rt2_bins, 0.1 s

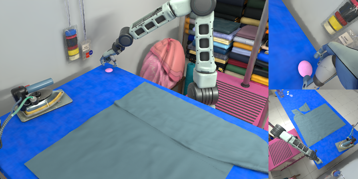R 451 -573 31, 0 0 -100, 36 -93 0, 33, tips 13 8 95, 12 72 98, 5 37 62, -8 34 55, -18 33 50. Camera 1342 361 742, -63 -53 -56, -64 77 0

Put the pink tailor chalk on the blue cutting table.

0 128 128 124 128 128 128 163 128 129 127 128 127 127 128 128 128 128 128 128 128 128 128
